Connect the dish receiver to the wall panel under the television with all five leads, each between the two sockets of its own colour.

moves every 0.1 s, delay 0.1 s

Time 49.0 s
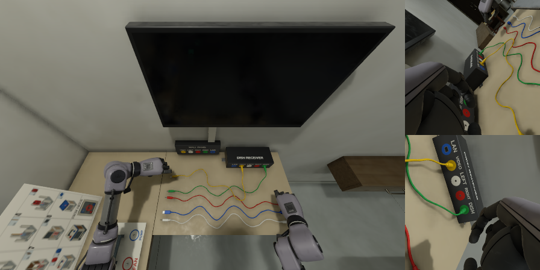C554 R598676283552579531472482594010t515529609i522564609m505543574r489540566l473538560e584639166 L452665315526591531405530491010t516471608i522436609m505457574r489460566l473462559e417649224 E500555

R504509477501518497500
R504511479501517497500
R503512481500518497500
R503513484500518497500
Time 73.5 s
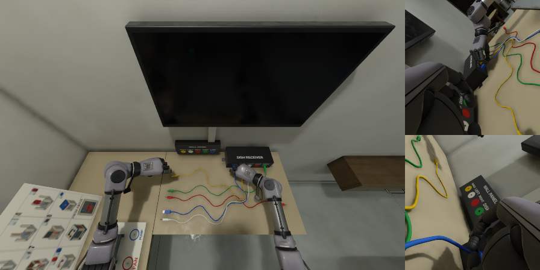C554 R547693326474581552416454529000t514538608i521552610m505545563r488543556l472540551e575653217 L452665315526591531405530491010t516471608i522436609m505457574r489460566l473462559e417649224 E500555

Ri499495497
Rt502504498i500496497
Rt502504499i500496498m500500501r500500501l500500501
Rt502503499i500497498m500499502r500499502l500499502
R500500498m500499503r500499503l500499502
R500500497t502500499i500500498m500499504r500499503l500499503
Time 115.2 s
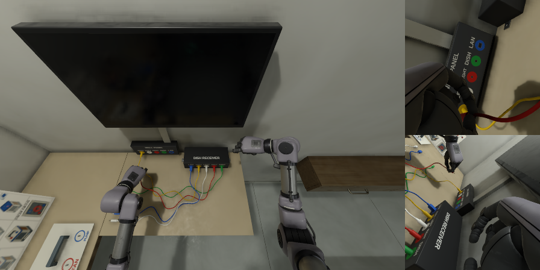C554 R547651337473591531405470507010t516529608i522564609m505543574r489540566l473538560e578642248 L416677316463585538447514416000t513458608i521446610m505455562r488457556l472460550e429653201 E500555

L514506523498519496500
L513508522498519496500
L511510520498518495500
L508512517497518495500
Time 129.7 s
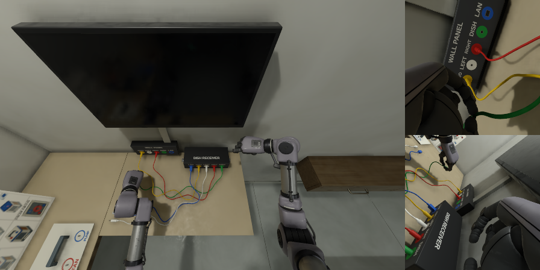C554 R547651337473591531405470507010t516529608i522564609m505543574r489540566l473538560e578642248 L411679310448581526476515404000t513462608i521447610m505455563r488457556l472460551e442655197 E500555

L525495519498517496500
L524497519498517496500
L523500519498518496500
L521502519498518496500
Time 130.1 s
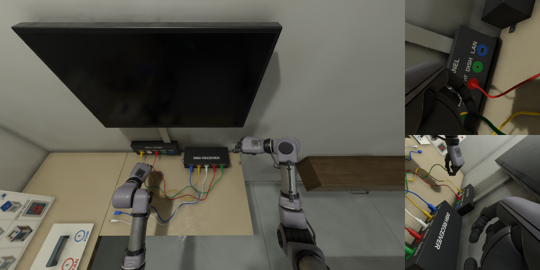C554 R547651337473591531405470507010t516529608i522564609m505543574r489540566l473538560e578642248 L423677319460585536452514413000t513460608i521448610m505455563r488457556l472460551e442655205 E500555

L518504518498517496500
L516507517498518496500
L515508516499518496500
L512509515499518496500
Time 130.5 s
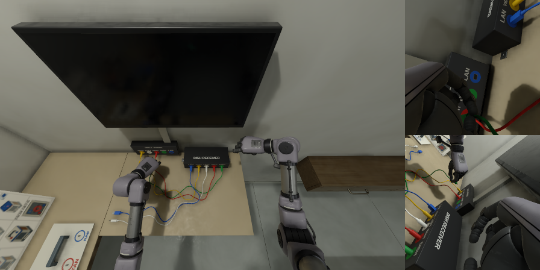C554 R547651337473591531405470507010t516529608i522564609m505543574r489540566l473538560e578642248 L432679328475587542432515429000t513460608i521448610m505455563r488457556l472460551e438654214 E500555

L511511514498518496500
L508513513498517496500
L507514514498514496500
L505514515499509498500
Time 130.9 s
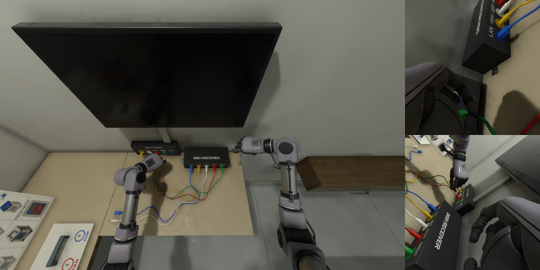C554 R547651337473591531405470507010t516529608i522564609m505543574r489540566l473538560e578642248 L438683334492589545416518449000t513460607i521448610m505455563r488457556l472460551e431652223 E500555

L504513515500503499500
L503508509t504491496i499510494
Lt503495498i499507496
Lt503496498i500505497
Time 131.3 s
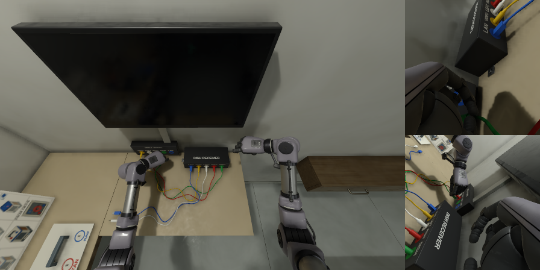C554 R547651337473591531405470507010t516529608i522564609m505543574r489540566l473538560e578642248 L440689340497590544413519455000t513460608i521448610m505455563r488457556l472460551e431650231 E500555

Lt503495498i500506496
L500500501499500500500
L500500503497499500500
L501499505496497500500
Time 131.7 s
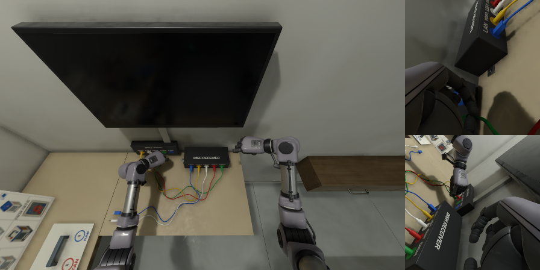C554 R547651337473591531405469507010t516529608i522564609m505543574r489540566l473538560e578642248 L440689340497590544413519455000t513461608i521448610m505455563r488457556l472460551e431650231 E500555

L501498506496497500500
L501499506496498500500
L500500506
L499500505
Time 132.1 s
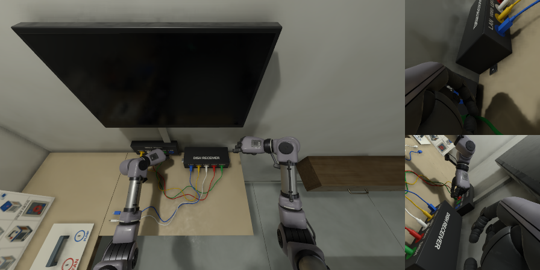C554 R547651337473591531405470507010t516529608i522564609m505543574r489540566l473538560e578642248 L440688342496592538414516451000t513461608i521448610m505455563r488457556l472460551e433649235 E500555

L500499504
L500499504
L500499504500499500500
Lt503493497i499507496
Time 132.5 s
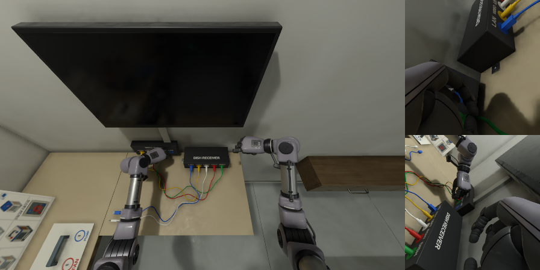C554 R547651337473591531405470507010t516529608i522564609m505543574r489540566l473538560e578642249 L440688344496593538414516451000t513461608i521448610m505455563r488457556l472460551e433648237 E500555

L500499502t503492497i499508495
Lt503491496i499509494
L500499502501500500500t504489495i499510493
L500499504503500500500t504488494i499511492
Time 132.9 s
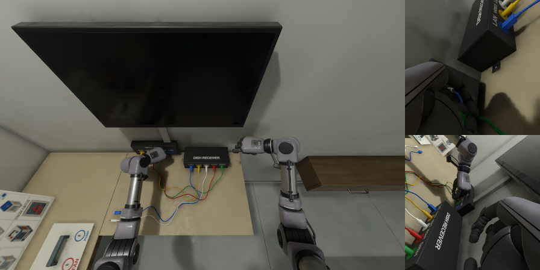C554 R547651337473591530405469507010t516529608i522564609m505543574r489540566l473538560e578642249 L440688344495593537415516450000t513461608i521448610m505455563r488457556l472460551e433648237 E500555

L500498505505500500500
L500498506506500500500
L500497508506500500500
L500497509507500500500
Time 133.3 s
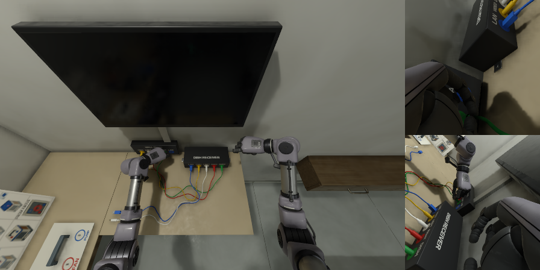C554 R547652337473591530405469507010t516529608i522564609m505543574r489540566l473538560e578642249 L440688345495590543415519451000t513461608i521449610m505455563r488457556l472460551e433649236 E500555

L500496510507500500500
L500495511507500500500
L500495512507500500500
hold
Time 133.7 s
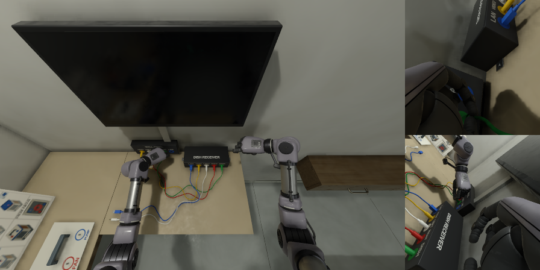C554 R547652336473591530405469507010t516529608i522564609m505543574r489540566l473538560e578641249 L440688346495586550415523453000t513462607i521449609m505455563r488457556l472460551e433649234 E500555

hold
L500495509
hold
Lt504489496i499510494
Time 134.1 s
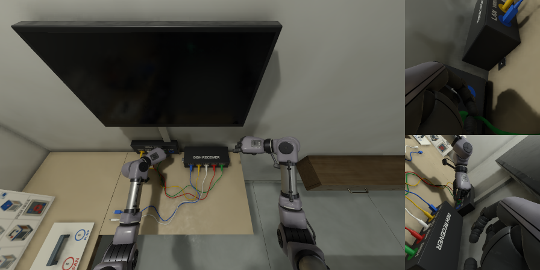C554 R547652336473591530405470507010t516529608i522564609m505543574r489540566l473538560e578642249 L440688347495585552415524454000t513462607i521449609m505455563r488457556l472460551e433650234 E500555

L500494510t503490497i499508495
L500494512t503491497i499507495
L500494513t503492497i499506496
hold
L499495509t503493498i500505497
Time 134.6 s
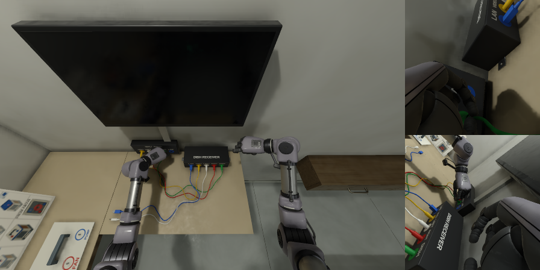C554 R547652336473591530405470507010t516529608i522564609m505543574r489540566l473538560e578641249 L440688347495585552415524453000t513462607i521450609m505455563r488457556l472460551e433649235 E500555

L499496504
L499497501
L499499498
hold
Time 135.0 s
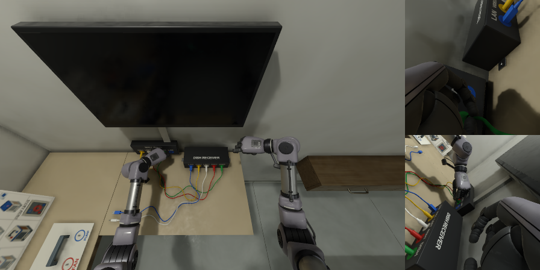C554 R547651337473591530405469507010t516529608i522564609m505543574r489540566l473538560e578642249 L440688346495585553415524454000t513462608i521449610m505455563r488457556l472460551e433650233 E500555

L500500499t503495498i500505496
Lt503497499i500503497m500501501r500501501l500500501
Li500503498m500501503r500501502l500501502
Lm500501503r500501503l500501502
L500500498t503500500i500500499m500501504r500501504l500501503
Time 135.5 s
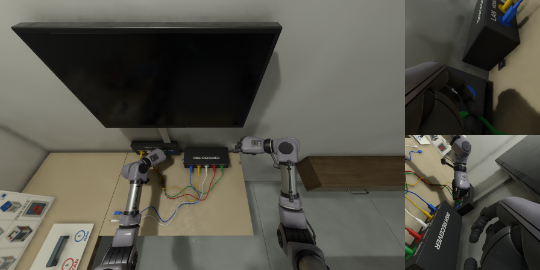C554 R547651337473591531405469507010t516529608i522564609m505543574r489540566l473538560e578642248 L440688346495585553415524454000t513461608i521448610m505456565r488458557l472461552e432650232 E500555

L500500496t503506500i501493499m500500506r500501505l500501505
L500499495t502509500i501489499m500501507r500501506l500501505
L500498496t501509501m500500506r500501505l500501504
L500494496t500505500
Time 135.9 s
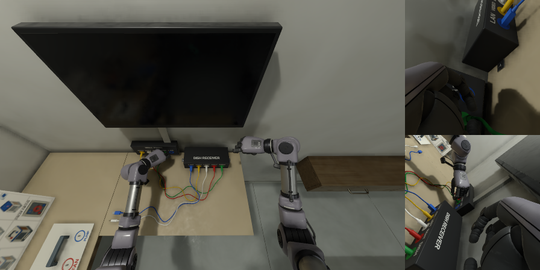C554 R547651337473591531405469507010t516529608i522564609m505543574r489540566l473538560e578642248 L440688344495585553415524454005t516468608i522439610m505457572r489459564l473462558e432651231 E500555

L500489494t500502500
L500480489l500500501
L500473485500499500500
L499477484500493501500
